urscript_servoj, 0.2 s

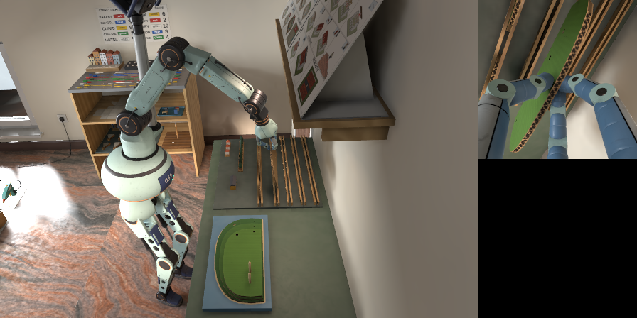R joints -3 29 94 23 42 -27, 575 99 1043, 19 28 -94, 94 21 26, 1, tips 0 -13 146, 5 4 145, -5 4 145. Torso joints 320. Base. Camera 879 -1192 1909, -27 77 -57, 95 30 -6
servoj([-0.0562, 0.5102, 1.6440, 0.3970, 0.7381, -0.4687])
rq_move(253)
set_thumb([0.000, -0.013, 0.146])
set_index([0.005, 0.004, 0.145])
set_middle([-0.005, 0.004, 0.145])
set_torso([0.320])
set_base([0.000, 0.000, 0.0000])

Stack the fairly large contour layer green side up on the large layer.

servoj([-0.0114, 0.4452, 1.6876, 0.4988, 0.7504, -0.5123])
rq_move(203)
set_thumb([0.000, 0.013, 0.129])
set_index([-0.023, -0.013, 0.119])
set_middle([0.024, -0.014, 0.118])
